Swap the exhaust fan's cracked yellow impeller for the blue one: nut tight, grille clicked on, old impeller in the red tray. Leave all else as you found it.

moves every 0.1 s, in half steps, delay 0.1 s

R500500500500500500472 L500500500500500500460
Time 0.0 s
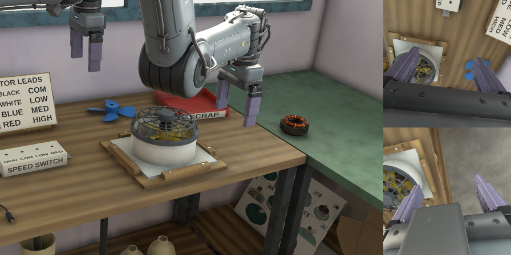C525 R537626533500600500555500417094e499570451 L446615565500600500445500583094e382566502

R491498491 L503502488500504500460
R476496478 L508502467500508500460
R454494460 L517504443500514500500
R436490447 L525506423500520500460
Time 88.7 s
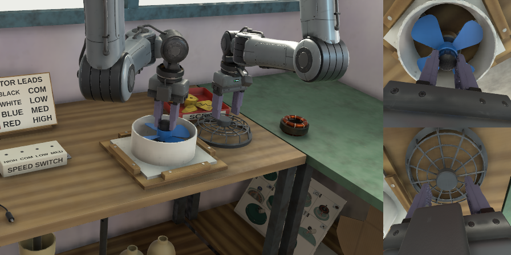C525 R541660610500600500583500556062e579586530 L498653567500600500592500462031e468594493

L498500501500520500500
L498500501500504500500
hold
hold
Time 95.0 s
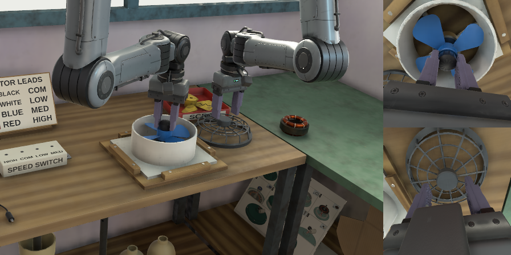C525 R541660610500600500583500556062e579586530 L498654567499600500405499530031e458594486

L500502504499602498500
L502502504499604498500
L501502502499604498500
L501502502499602498500
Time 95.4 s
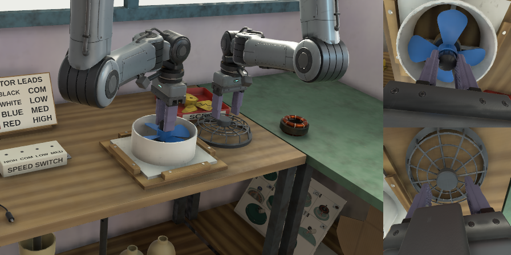C525 R541660610500600500583500556062e579586530 L498654567500600500455499589031e461594487

L501502502499602498500
L501502502499600498500
L502502499500574500500
L502502499500546500500
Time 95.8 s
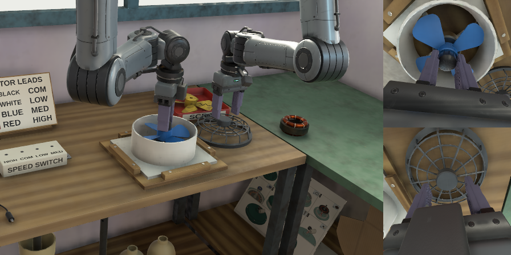C525 R541660610500600500583500556062e579586530 L498654567500600501528499596031e464594489

L502502499500536500500
L502500499500534500500
L500500500500534500500
L500500500500536500500
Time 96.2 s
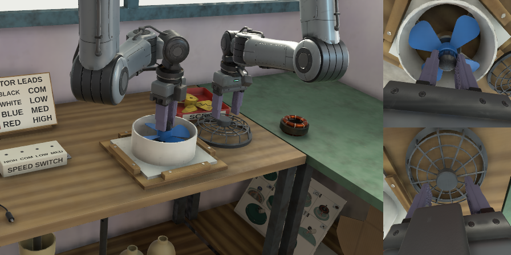C525 R541660610500600500583500556062e579586530 L498654567500600500550499586031e465594490

L500500500500536500500
L500500500500536500500
L500500500500538500500
L500500500500536500500
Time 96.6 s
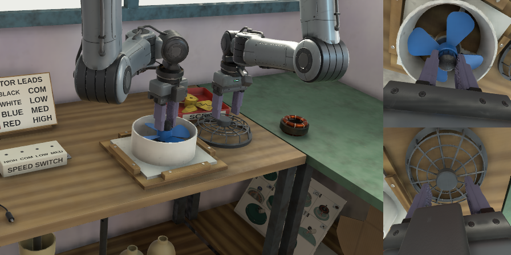C525 R541660610500600500583500556062e579586530 L498654567500600500573500569031e466594492

L500502500500526500500
L500502500500518500500
L500500500500514500500
L502500499500512500500
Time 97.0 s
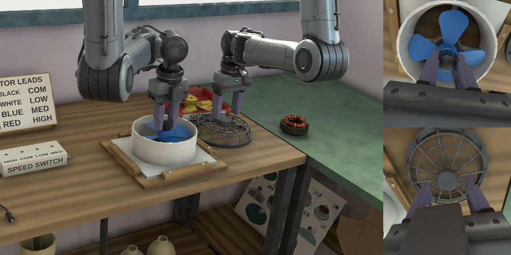C525 R541660610500600500583500556062e579586530 L498654567500600500583500555031e467594493

L500500500500514500500
L500500500500514500500
L500500500500510500500
hold
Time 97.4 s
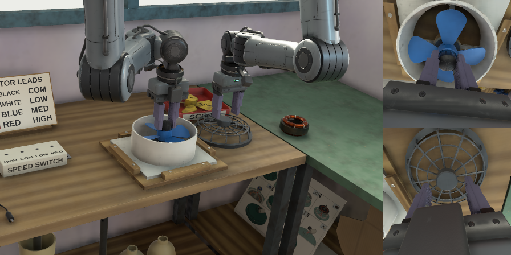C525 R541660610500600500583500556062e579586530 L498654567500600500587500550030e468594493

hold
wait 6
L500500500500520500500e497500499
L500500500500532500516
L500500500500524500500
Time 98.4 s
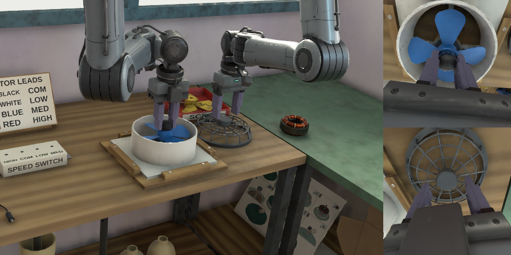C525 R541660610500600500583500556062e579586530 L498654567500600500588500547030e468594493

L500500500500512500500
hold
L500498500500500500500
L500478500500488500500e527498483
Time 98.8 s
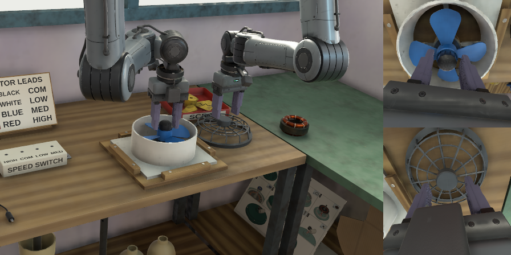C525 R541660610500600500583500556062e579586530 L498654567500600500594500535046e468594493

L497456499500472500500e552492469
L482444484500446500500
L457442470500422500524
L431462453498408501500
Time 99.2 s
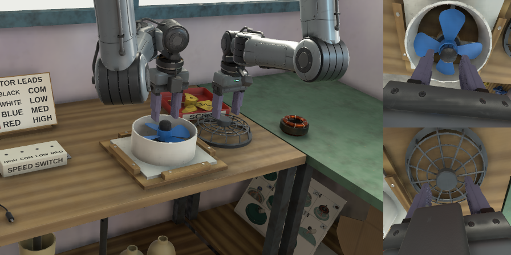C525 R542660610500600500583500556062e579586530 L496645566501600500583499556046e477592487

L415484443498404501500
L408492437501404502500
L408492437501406502500
L411494438500406500500e517474439
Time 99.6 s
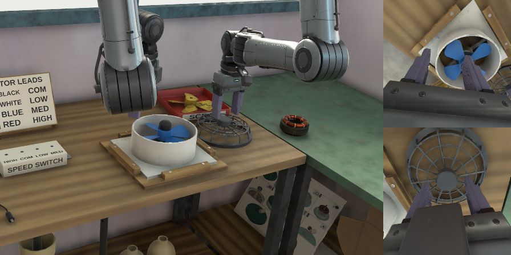C525 R541660610500600500583500556062e579586530 L481640556501600500534500594058e480589470

R501502502 L412494440500406500500
R499512503 L414492441498410501500
R496522502 L421492447499418503500
R498526501 L439496460501436502500
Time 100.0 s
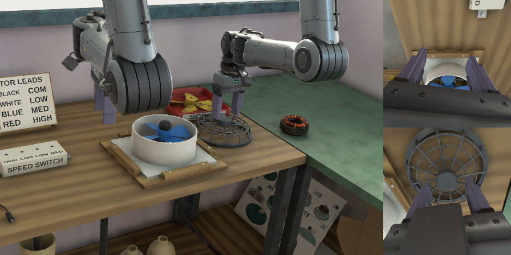C525 R541660610500600500583500556062e579586530 L461638542501600500463500593070e487582459

R498522501500500500460 L458498473500456500500
R501514502500500500460 L481498487500478500500
R501504502500500500460 L495500498
hold
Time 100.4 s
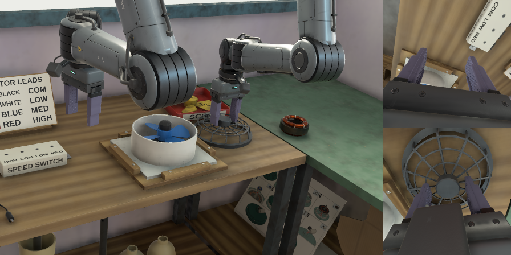C525 R541666611500600500583500556062e577587531 L449637534501600501426500567070e494579458

R497500499500500500460
R500500500500500500490
R500500500500500500490
R500500500500500500490
hold
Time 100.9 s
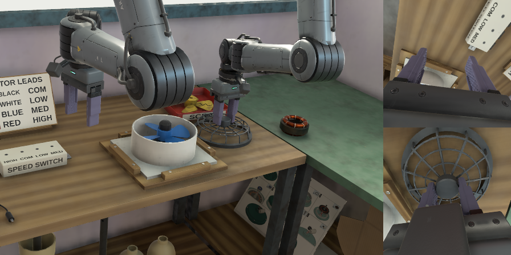C525 R541666610500600500583500556040e577587531 L449637534500600501426500568070e493579458

hold
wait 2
R500478500
R500452500
R500426500
